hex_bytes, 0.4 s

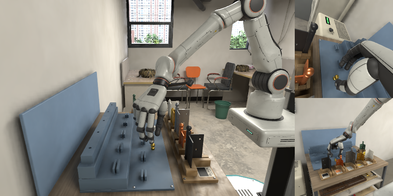R 22 333 611, -3 100 -6, -54 -7 -84, 44, tips 21 34 177, 34 99 178, 9 99 177, -14 58 94, -30 56 84. Base. Camera 359, 0 29 96, 100 0 0

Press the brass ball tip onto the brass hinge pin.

7FE7FB8AF7E8801811AD5800800800800800800800800800800800800800800800800800800
